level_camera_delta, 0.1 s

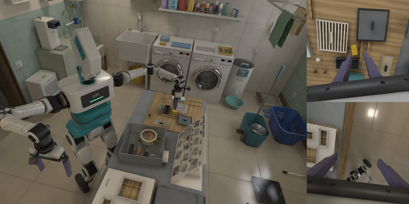R -405 835 507, 0 100 0, -98 0 17, 128. L 248 1000 1243, -1 100 0, -1 0 -100, 40. Base. Camera 1105, 4 61 79, 100 -7 0

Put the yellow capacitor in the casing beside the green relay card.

R500500500 L506524512500500499500 B500500500
